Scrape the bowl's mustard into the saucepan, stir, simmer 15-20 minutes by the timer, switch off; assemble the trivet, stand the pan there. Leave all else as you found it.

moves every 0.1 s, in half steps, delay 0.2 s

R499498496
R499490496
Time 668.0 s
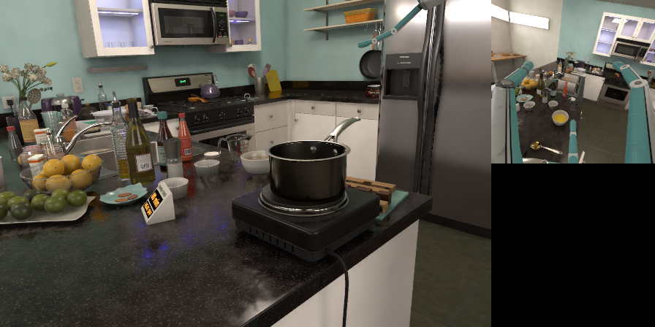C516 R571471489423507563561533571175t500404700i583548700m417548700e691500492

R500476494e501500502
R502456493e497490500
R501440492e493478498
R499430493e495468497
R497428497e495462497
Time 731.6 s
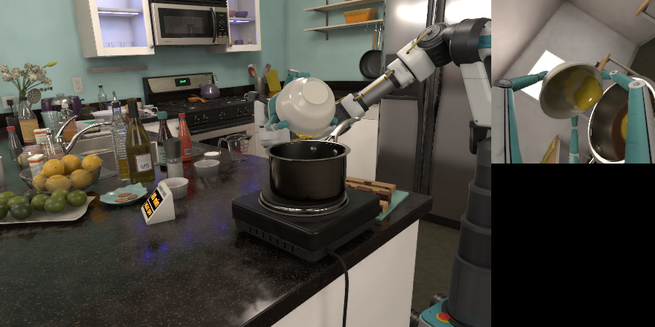C516 R529524431522489403502599490107t500441698i550531699m448534699e575550564

R502498500506500501500
R502498504482500496500
R501500506465500492500
R501498508455500489500
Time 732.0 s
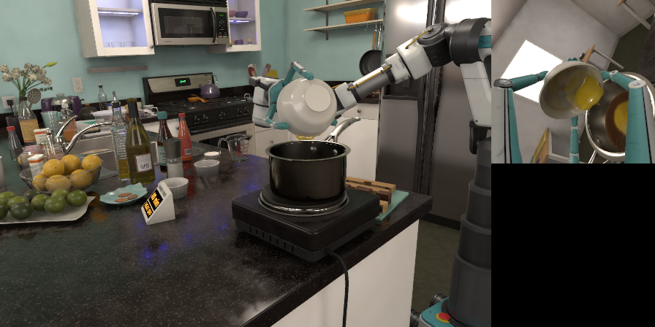C516 R529525430522504402499600504107t500441698i550531699m448534699e572545565

R501500508455500489500m548468490
R501498506474502495500
R502498500500502500500
R507492495523500506500
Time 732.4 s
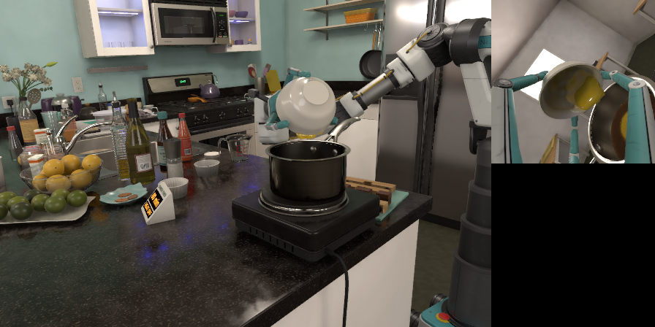C516 R529524431521481404504598481107t500441698i550531699m448534699e579557560

R507492491537500508500
R505492488545500511500e448408539
R505494490543500510500
R504496496521500506500
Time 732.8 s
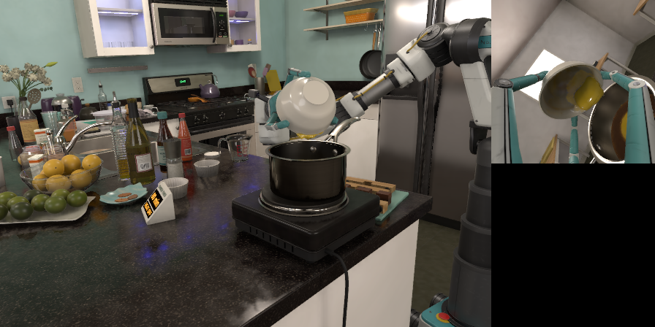C516 R529524430521492403502600492107t500441698i550531699m448534699e574548564

R502498502496500500500
R503500506473500493500
R501500508459500490500
R501500510455500489500
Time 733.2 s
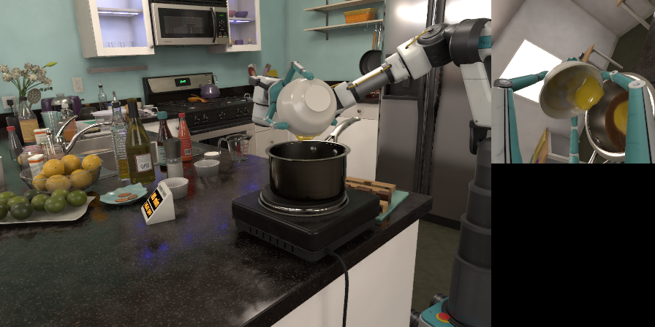C516 R529525430522503402499600503107t500441698i550531699m448534699e572545566

R501498508457500492500
R504496504480500496500
R504496498510502503500
R505492492531502507500
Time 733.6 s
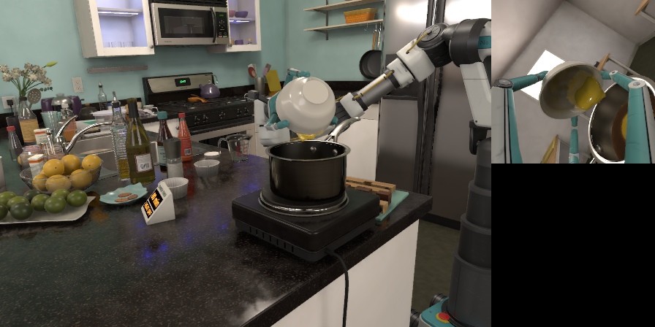C516 R529524431522479405505598480107t500441698i550531699m448534699e579557560

R505494490543500510500
R505496490545500511500
R505496492539500508500
R504496498514500503500
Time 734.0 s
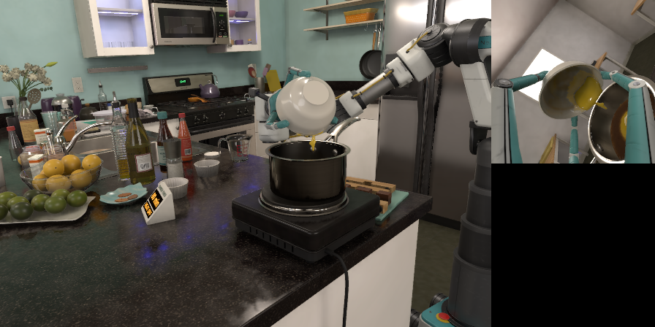C516 R529524430522494403501600495107t500441698i550531699m448534699e573547565

R502498504486500497500
R501500506465500492500
R499500508455500489500
R501498510453500489500
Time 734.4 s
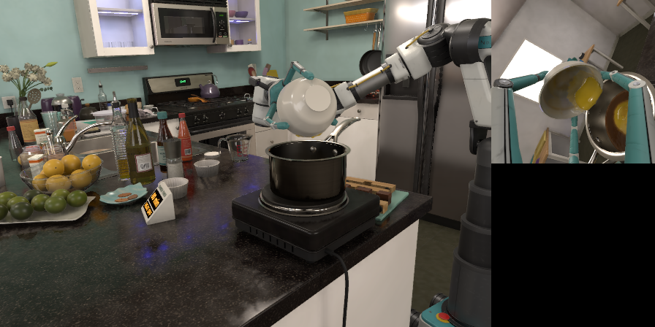C516 R529525430522501402500600501107t500441698i550531699m448534699e573546565

R503498508457500492500
R501498506470502495500m549469490
R502498502484502496500
hold
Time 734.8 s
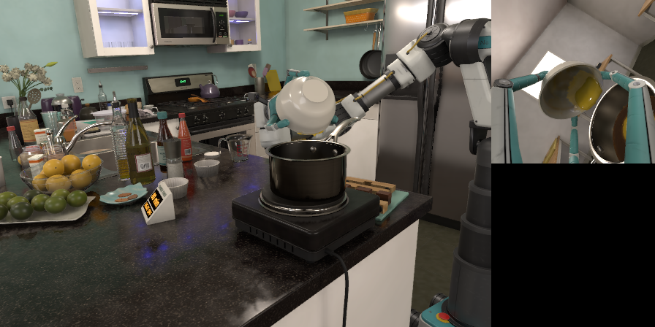C516 R529523432521476405505597477107t500441698i550531699m448534699e580559559

hold
hold
hold
hold
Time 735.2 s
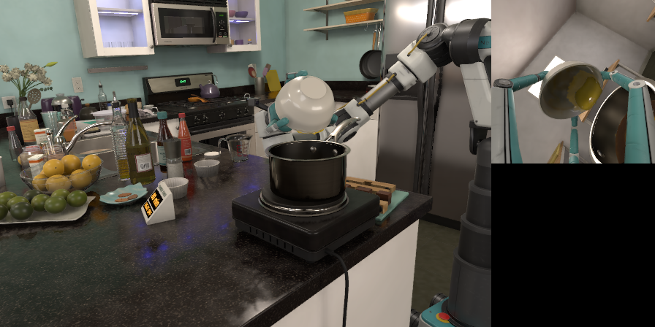C516 R528523432520472406506596472107t500441698i550531699m448534699e581560558

hold
hold
hold
R504496500
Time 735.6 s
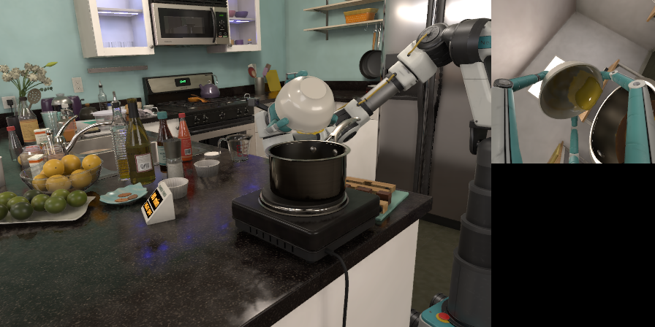C516 R528523432520472406506596472107t500441698i550531699m448534699e581560558

hold
hold
hold
hold
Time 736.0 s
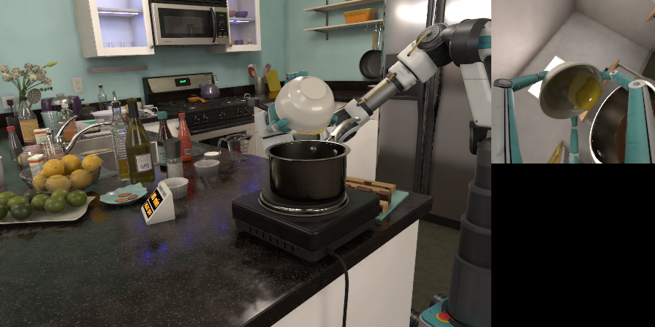C516 R528523432520472406506596473107t500441698i550531699m448534699e581560558

hold
hold
hold
hold
